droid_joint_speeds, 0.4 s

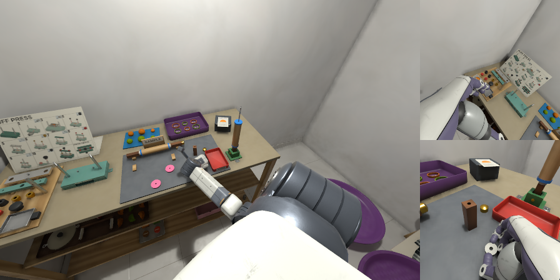R joints 7 11 4 84 -31 -70 110, 547 -441 7, 50 -6 -87, -13 -99 0, 10, tips 18 29 106, 18 64 108, 6 44 67, -10 40 59, -21 40 54. L joints 33 52 4 123 61 -88 90, 540 297 466, 39 -71 -58, -79 -58 18, 96, tips 15 12 123, 21 -106 124, 4 -106 125, -13 -107 122, -28 -104 102. Torso joints 806. Base. Head -49 42. Camera 105 -63 723, 49 -56 -67, -75 -66 0

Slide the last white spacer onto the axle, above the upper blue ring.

[-0.02, 0.07, 0.05, 0.34, 0.12, -0.29, -0.18, 1.00, 0.000, 0.000, 0.000, 0.000, 0.000, 0.000, 0.000, 0.000, -0.005, 0.000, 0.002, -0.004, -0.001, 0.003, -0.004, 0.00, 0.00, 0.00, 0.00, 0.00, 0.00, 0.00, 0.00, 0.000, 0.000, 0.000, 0.000, 0.000, 0.000, 0.000, 0.000, 0.000, 0.000, 0.000, 0.000, 0.000, 0.000, 0.000, 0.001, 0.000, 0.000, 0.000, 0.00, 0.00]
